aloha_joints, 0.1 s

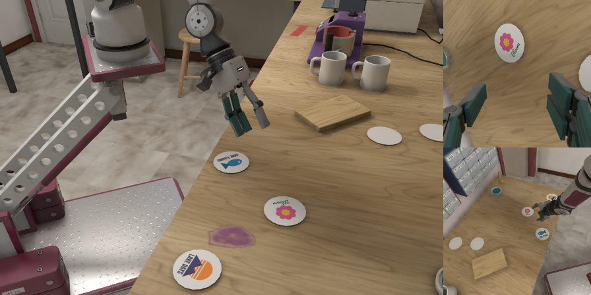R joints 54 35 -18 127 -32 -20 -54, 436 -505 155, 25 -53 -81, -31 75 -58, 68. Torso joints 468. Camera 117 -1203 630, 27 77 -58, 94 -34 -2
[0.944, 0.611, -0.307, 2.215, -0.555, -0.346, -0.950, 0.57, 0.468]

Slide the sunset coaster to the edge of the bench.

[1.080, 0.686, -0.321, 2.186, -0.674, -0.540, -1.010, 0.57, 0.468]
